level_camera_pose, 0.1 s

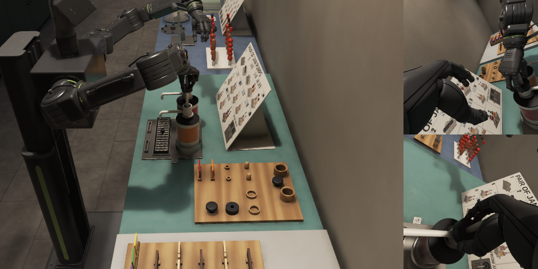R -62 759 1373, 1 100 1, 49 -2 87, 35, tips 11 13 104, 21 60 105, 4 61 105, -8 36 47, -18 35 43. L -13 623 1514, 0 92 -39, -51 34 79, 54, tips 13 -6 105, 20 -73 105, 6 -73 105, -8 -34 55, -18 -33 50. Base. Camera 957, 0 58 81, 100 1 0
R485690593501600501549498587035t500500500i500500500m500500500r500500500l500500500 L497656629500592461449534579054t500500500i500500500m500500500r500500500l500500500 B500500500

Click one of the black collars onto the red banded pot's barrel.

R485688593501600501549498587019t503528493i498486497m500485495r500501500
